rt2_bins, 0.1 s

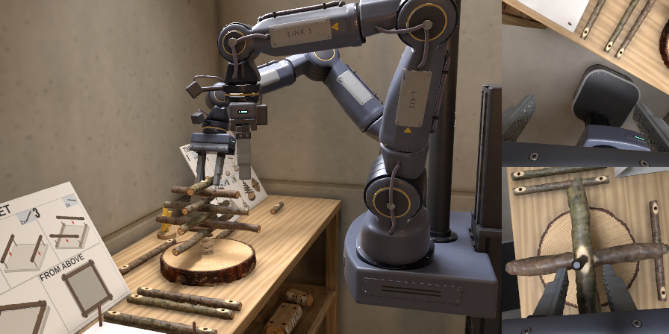R 536 9 233, 4 36 -93, 99 -11 0, 38. L 331 330 342, 0 0 -100, 34 -94 0, 110. Base. Camera 29 1238 535, 30 -93 -20, -95 -30 -2

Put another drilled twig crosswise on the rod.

0 128 120 138 128 129 128 166 128 128 128 128 128 128 0 128 128 128
